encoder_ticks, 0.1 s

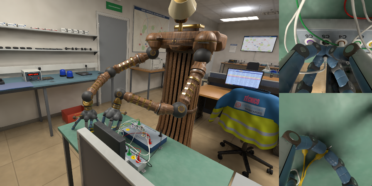R joints 46 64 -99 75 66 -75 169, 739 -308 5, 0 0 -100, -70 -71 0, 4, tips 0 -11 161, 130 0 170, -2 12 162, -131 0 169. L joints 9 36 -58 89 18 -93 5, 720 -77 86, 33 -5 -94, -65 71 -27, 6, tips 0 11 178, 11 2 178, 1 -14 179, -14 0 178. Torso joints 398. Base. Camera 1219 665 661, -70 -65 -30, -69 72 5
2570,2776,916,2901,2802,1196,3970,4,0,-11,161,130,0,170,-2,12,162,-131,0,169,2154,2457,1388,3059,2250,995,2107,6,0,11,178,11,2,178,1,-14,179,-14,0,178,398,0,0,2048

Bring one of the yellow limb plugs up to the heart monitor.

2569,2774,915,2898,2802,1198,3968,0,0,2,150,123,0,174,1,-8,144,-129,0,171,2153,2455,1387,3054,2248,1002,2107,0,0,-12,162,-22,0,153,0,21,153,17,0,154,398,0,0,2048
